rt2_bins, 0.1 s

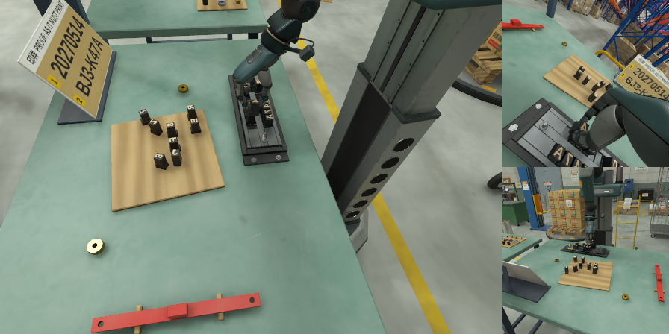R 350 39 98, -12 10 -99, 99 -8 -12, 7, tips 16 31 124, 16 61 125, 6 45 63. Base. Camera 508 550 555, -18 -57 -80, -97 25 4

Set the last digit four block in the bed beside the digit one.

0 128 128 124 129 128 128 255 128 128 128 128 128 128 128 128 128 128 128 128
